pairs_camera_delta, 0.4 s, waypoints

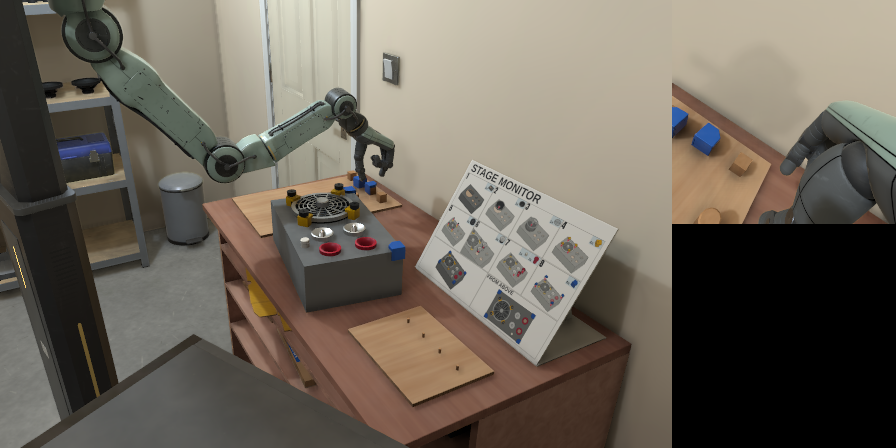R 108 -151 1682, -2 87 49, 89 -20 41, 28, tips 19 24 149, 19 89 150, 8 53 89, -13 48 80. Base. Camera 747, -2 -90 -45

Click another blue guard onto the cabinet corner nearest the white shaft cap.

position x=-21 y=-38 z=+142 rotation rx=-2.3 ry=-1.9 rz=-3.0 grip=-1 thumb thumb_x=+0 thumb_y=+0 thumb_z=+0 index index_x=+0 index_y=+0 index_z=+0 middle middle_x=+0 middle_y=+0 middle_z=+0 ring ring_x=+0 ring_y=+0 ring_z=+0 | base forward=+0 left=+0 turn_left=+0.0
